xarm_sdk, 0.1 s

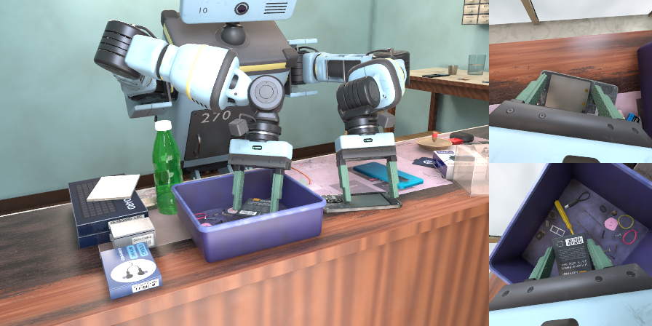R 649 -176 41, 31 -29 -91, -69 -72 -1, 61. L 679 68 25, 43 -15 -89, -34 -94 -1, 87. Camera 1304 -478 366, -87 38 -31, 41 91 -4
right.set_servo_cartesian([648.7, -176.0, 40.9, -179.6, -24.8, -44.1])
right.set_gripper_position(474)
left.set_servo_cartesian([678.7, 67.8, 25.3, -179.5, -27.3, -19.9])
left.set_gripper_position(669)

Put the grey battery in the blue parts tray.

right.set_servo_cartesian([648.5, -176.9, 35.9, -180.0, -25.2, -43.9])
right.set_gripper_position(430)
left.set_servo_cartesian([678.6, 67.9, 25.3, -179.5, -27.3, -19.9])
left.set_gripper_position(666)
